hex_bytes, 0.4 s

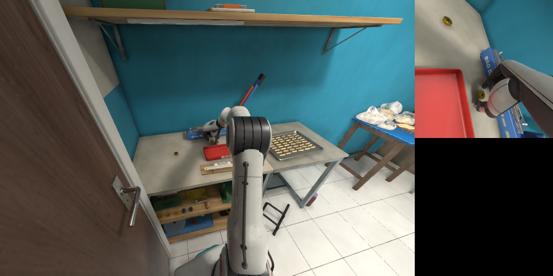R 32 602 794, 15 96 23, -83 0 55, 26, tips 21 34 176, 21 100 178, 9 62 103, -14 57 93, -31 56 84. Camera 1423, 0 59 81, 100 0 0

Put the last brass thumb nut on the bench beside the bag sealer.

7D2802764800800800C7B80A81080780C7E57FC7F48018248017FD80D800800800
